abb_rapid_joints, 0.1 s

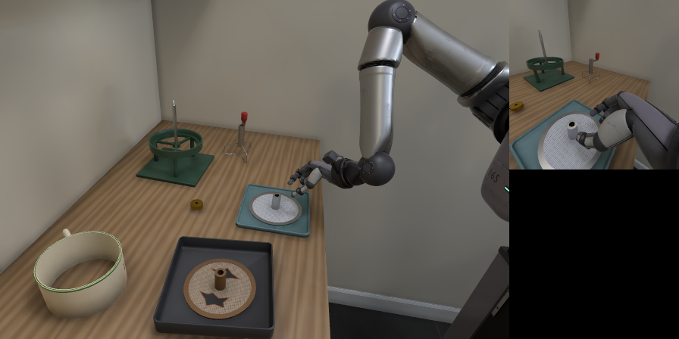R joints 122 16 30 130 51 82 36, 467 -134 931, 70 12 -71, 16 -99 0, 21, tips 13 16 104, 13 63 105, 5 37 62, -8 33 55. Torso joints 797. Base. Camera 529 504 1359, 4 -85 -52, -99 -10 7
MoveAbsJ [121.6,16.1,30.3,129.7,51.1,82.1,36.1], vmax, fine, tool0;
g_MoveTo 21.1;
Set_thumb [12.5,16.0,104.2];
Set_index [12.8,62.8,105.4];
Set_middle [5.1,36.7,61.9];
Set_ring [-8.4,33.4,55.0];
Set_torso [797.0];
Set_base [0.0,0.0,0.0];

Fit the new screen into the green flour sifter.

MoveAbsJ [120.6,15.7,30.1,128.6,50.6,81.7,36.1], vmax, fine, tool0;
g_MoveTo 21.2;
Set_thumb [12.4,16.0,104.2];
Set_index [12.8,62.6,105.4];
Set_middle [5.5,36.2,62.5];
Set_ring [-8.4,33.4,55.1];
Set_base [0.2,0.0,0.0];
